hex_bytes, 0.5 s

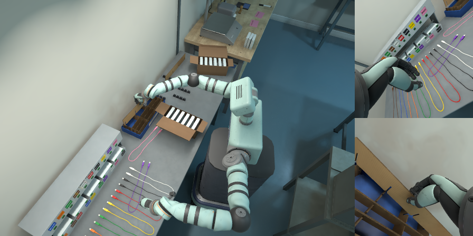R -223 1208 977, -5 100 2, -87 -5 49, 0, tips 12 33 104, 20 44 105, 5 44 105. L -101 1126 280, 0 100 0, 93 0 -37, 13, tips 13 -27 105, 20 -53 105, 6 -53 106. Base. Camera 1348, 3 81 58, 100 -3 0

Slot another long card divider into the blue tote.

7FA7F489677482D6C4FFF800800800800800800800800800800800800800800800D4D800800800800800800800800800800800800
